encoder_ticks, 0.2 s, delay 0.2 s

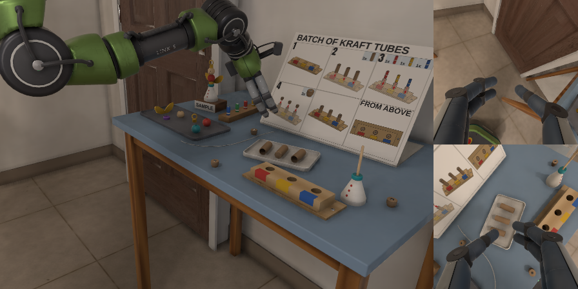R joints 29 1 104 25 -60 111, 537 -466 937, 26 -40 -88, -89 -45 -6, 22, tips 0 -20 145, 12 19 147, -12 20 147. L joints 18 -11 106 52 -57 81, 542 284 909, 57 11 -81, 51 -82 25, 30, tips 0 24 146, 12 -23 146, -12 -23 147. Torso joints 712. Base. Camera -231 -778 1185, 79 46 -39, 51 -86 2
2380,2057,3231,2328,1365,3307,22,0,-20,145,12,19,147,-12,20,147,2255,1927,3256,2642,1395,2973,30,0,24,146,12,-23,146,-12,-23,147,712,0,0,2048

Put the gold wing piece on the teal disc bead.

2214,2026,3237,2285,1438,3297,22,0,-20,145,12,19,147,-12,19,147,2256,1928,3256,2643,1395,2973,30,0,24,146,12,-23,146,-12,-23,146,712,0,0,2048
